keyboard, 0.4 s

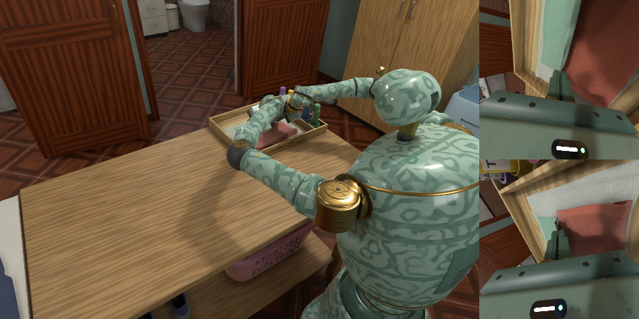R 180 733 1167, -32 80 50, 43 60 -68, 2. L 49 731 1079, -33 79 51, 43 61 -67, 2. Base. Camera 795, 0 64 77, 100 0 0

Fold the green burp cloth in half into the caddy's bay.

R> d9 f10 s14 k2 l1 x2 L> d9 f10 s13 k2 l1 x2
